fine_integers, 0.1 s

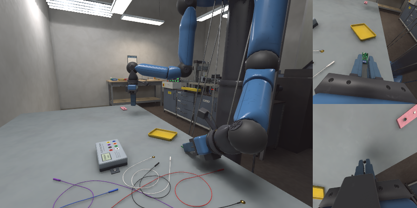R 355 -375 79, 0 -1 -100, -55 -83 1, 9. L 373 151 18, -9 -85 -52, -99 11 0, 19. Base. Camera 730 495 271, -52 -83 -20, -85 53 1
35454,-37487,7900,29939,-9042,28,864,37268,15138,1818,14929,-16672,8448,1871,0,0,0

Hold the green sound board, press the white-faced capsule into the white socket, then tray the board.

35748,-32304,8274,30929,-5207,75,15,37219,15088,1695,14957,-16704,8406,0,-4,7,2
